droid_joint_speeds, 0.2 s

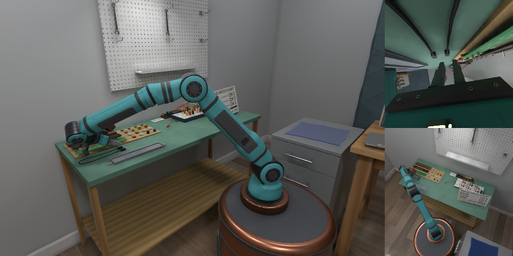R joints -54 36 77 -41 109 136, 632 552 791, 16 -83 -53, 98 18 0, 19. Base. Camera -418 1000 1252, 68 -65 -34, -70 -72 -2

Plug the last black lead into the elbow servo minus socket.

[0.05, 0.03, 0.06, 0.14, -0.08, 0.14, 0.79, 0.000, 0.000, 0.00]
